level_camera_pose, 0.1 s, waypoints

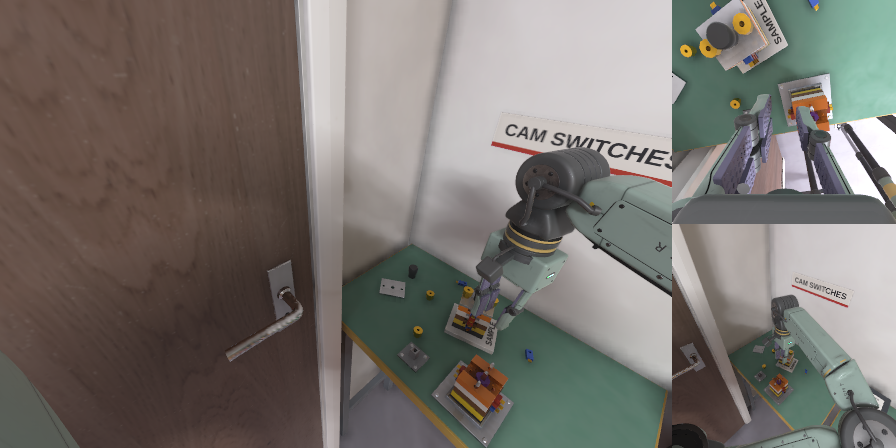R 270 380 309, -1 100 0, 45 1 -89, 25. Base. Camera 548, 0 55 84, 100 0 0
R567595327499600500545501411025 B500500500

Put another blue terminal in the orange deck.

R571592338499600501530501405025
